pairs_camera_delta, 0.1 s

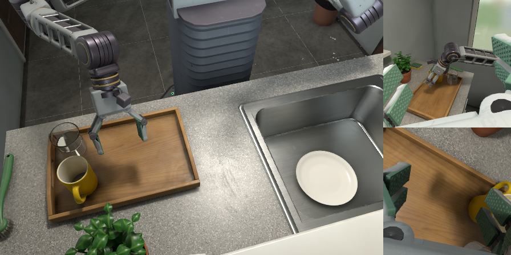R -177 37 771, 14 91 39, -91 28 -32, 98. L 92 -407 671, -80 54 -26, -58 -80 17, 112. Camera 1708, -1 -56 -83

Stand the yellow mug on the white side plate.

R: position x=-54 y=+7 z=-11 rotation rx=+0.4 ry=+7.5 rz=+5.8 | L: position x=+0 y=+0 z=+0 rotation rx=-0.1 ry=-0.1 rz=+0.0
